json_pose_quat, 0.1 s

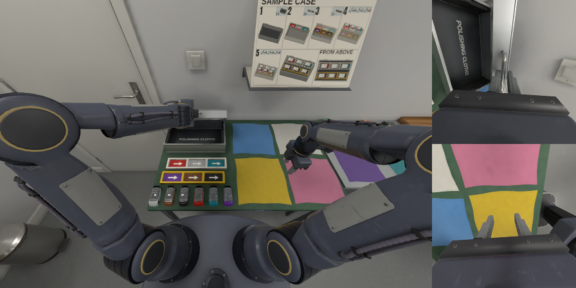R 360 -319 141, 0 0 -100, -100 0 0, 46. L 588 118 255, 80 1 -60, 60 0 80, 15. Base. Head 0 52. Camera 48 0 705, 61 0 -79, 0 -100 0
{"right": {"position": [0.360, -0.319, 0.141], "rotation": [0.000, 0.708, -0.706, 0.000], "gripper": 0.046}, "left": {"position": [0.588, 0.118, 0.255], "rotation": [0.313, 0.633, 0.634, 0.317], "gripper": 0.015}, "base": [0.000, 0.000, 0.000], "head": [0.001, 0.909]}

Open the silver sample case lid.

{"left": {"position": [0.589, 0.119, 0.257], "rotation": [0.314, 0.632, 0.633, 0.318], "gripper": 0.014}, "base": [0.000, 0.000, 0.001]}
